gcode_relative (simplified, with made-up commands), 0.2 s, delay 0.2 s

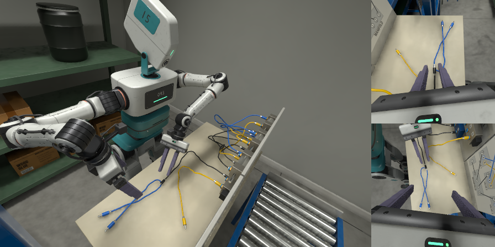R 390 -381 251, 11 40 -91, 97 -26 0, 128. L 374 -179 89, 15 -56 -82, -97 -26 0, 34. Base. Camera 703 -580 764, -44 68 -59, 77 62 14

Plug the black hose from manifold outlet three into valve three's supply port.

T2 G91 G1 X0.8 Y-0.4 Z-8.7 A-2.0 B-0.3 C-1.0 S21.8
